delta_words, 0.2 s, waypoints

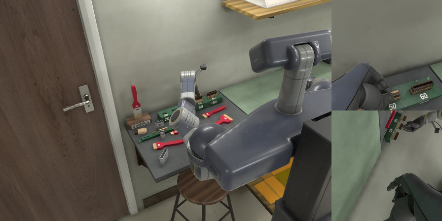R 617 822 1270, 14 35 93, -99 1 14, 49, tips 15 3 124, 15 90 126, 6 44 74, -10 41 66, -21 39 60. L 108 874 1285, 47 87 14, 48 -12 -87, 0, tips 16 -39 123, 17 -51 125, 7 -45 64, -10 -42 57, -22 -41 52. Base. Camera 959, -4 60 80, 100 7 0

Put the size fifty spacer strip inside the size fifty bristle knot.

R down 1 away 1 tipaway 0 open 1t499500500i500500500m500500500r500500499l500500500 L left 1 down 17 near 3 tipnear 1t504468483i506530482m500500499r500499498l500499499 B500500500
